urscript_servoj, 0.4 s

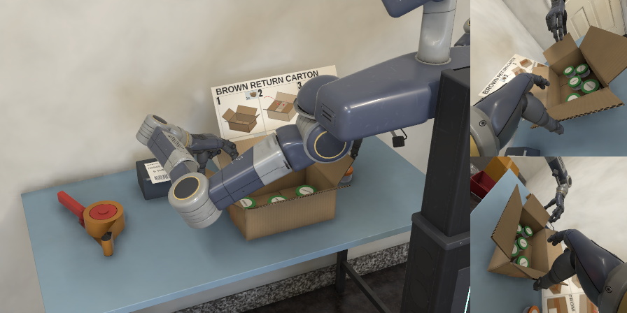R joints 36 96 -120 132 3 -38 70, 355 14 189, 40 18 -90, 27 91 30, 95, tips 15 -10 124, 24 101 125, 6 101 125, -10 41 66, -22 39 60. L joints 73 65 -79 73 118 -87 -85, 452 305 159, 5 -31 -95, -15 94 -31, 96, tips 14 10 124, 24 -101 126, 6 -101 125, -10 -41 66, -21 -39 59. Torso joints 570. Base. Camera -915 816 1053, 80 -33 -51, -39 -92 -2
servoj([0.6369, 1.6777, -2.0944, 2.3093, 0.0519, -0.6603, 1.2203]) # right
rq_move(2) # right
set_thumb([0.015, -0.010, 0.124]) # right
set_index([0.024, 0.101, 0.125]) # right
set_middle([0.006, 0.101, 0.125]) # right
set_ring([-0.010, 0.041, 0.066]) # right
set_little([-0.022, 0.039, 0.060]) # right
servoj([1.2818, 1.1408, -1.3854, 1.2684, 2.0622, -1.5156, -1.4892]) # left
rq_move(1) # left
set_thumb([0.014, 0.010, 0.124]) # left
set_index([0.024, -0.101, 0.126]) # left
set_middle([0.006, -0.101, 0.125]) # left
set_ring([-0.010, -0.041, 0.066]) # left
set_little([-0.021, -0.039, 0.059]) # left
set_torso([0.570])
set_base([0.000, 0.000, 0.0000])

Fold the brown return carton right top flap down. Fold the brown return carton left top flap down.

servoj([0.3511, 1.6414, -2.0357, 2.1950, 0.1620, -0.8135, 1.2486]) # right
rq_move(12) # right
set_thumb([0.015, -0.005, 0.124]) # right
set_ring([-0.010, 0.041, 0.065]) # right
set_little([-0.021, 0.039, 0.060]) # right
servoj([1.2310, 1.1988, -1.4051, 1.4615, 2.0310, -1.4180, -1.3011]) # left
rq_move(14) # left
set_thumb([0.016, 0.005, 0.125]) # left
set_index([0.024, -0.100, 0.125]) # left
set_little([-0.021, -0.040, 0.059]) # left
